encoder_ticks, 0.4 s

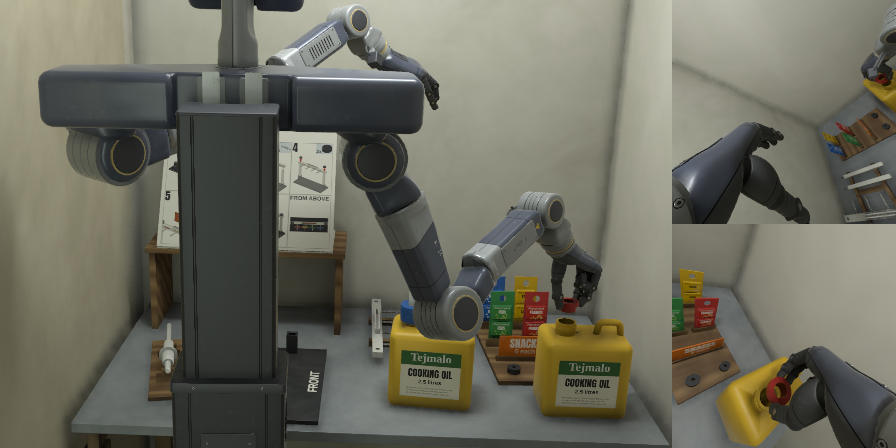R joints 88 30 -37 89 10 -76 15, 334 -636 235, 1 0 -100, 47 -88 1, 33, tips 15 23 125, 24 71 125, 6 70 125, -10 41 59, -21 41 53. L joints -43 101 -13 16 26 -67 -40, 560 -319 582, 36 -10 -93, -14 98 -16, 96, tips 15 12 123, 21 -106 124, 4 -106 125, -13 -107 122, -28 -104 102. Torso joints 698. Base. Camera -1291 -114 859, 96 -3 -28, -2 -100 2
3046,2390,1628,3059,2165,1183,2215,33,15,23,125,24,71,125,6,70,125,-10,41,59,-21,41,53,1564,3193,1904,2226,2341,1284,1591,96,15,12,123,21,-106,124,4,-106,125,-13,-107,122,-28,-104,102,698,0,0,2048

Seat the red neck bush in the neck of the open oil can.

3050,2372,1633,3029,2170,1222,2202,18,16,29,124,23,68,125,6,69,125,-11,42,59,-21,40,54,1564,3193,1904,2226,2341,1284,1591,96,15,12,123,21,-106,124,4,-106,125,-13,-107,122,-28,-104,102,698,0,0,2048
